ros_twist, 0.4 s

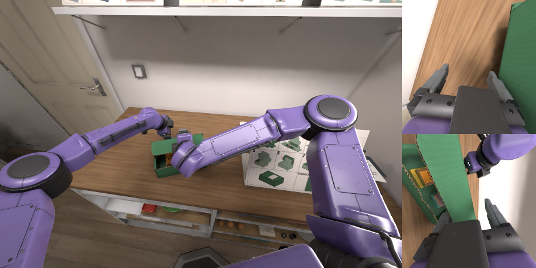R 516 -28 206, 85 1 -53, 53 0 85, 72. L 705 25 101, 47 -34 -82, -87 0 -50, 93. Base. Head -12 44. Camera 131 -17 607, 70 -15 -69, -21 -98 0

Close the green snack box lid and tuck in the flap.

right_twist: {linear: {x: -0.002, y: 0.002, z: 0.095}, angular: {x: -0.01, y: 0.53, z: -0.01}}
right_gripper: {position: 0.072}
left_twist: {linear: {x: 0.001, y: 0.001, z: 0.000}, angular: {x: 0.00, y: 0.00, z: 0.00}}
left_gripper: {position: 0.094}
cmd_vel: {linear: {x: 0.000, y: 0.000}, angular: {z: 0.000}}
head: {pan: 0.00, tilt: 0.00}
